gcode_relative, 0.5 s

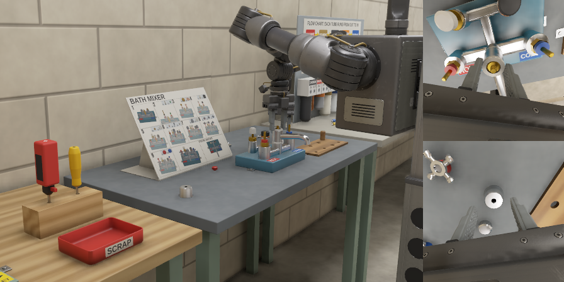R 649 -267 883, 0 0 -100, -78 -62 0, 57. L 469 -2 961, 1 -1 -100, -36 -93 0, 37. Base. Camera -585 1430 1304, 68 -70 -22, -72 -70 1

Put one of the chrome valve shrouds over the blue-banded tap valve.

T1 G91 G1 X-0.3 Y0.4 Z-37.7
T2 G91 G1 X0.0 Y0.0 Z0.0 A0.0 B0.0 C0.0 S51.5
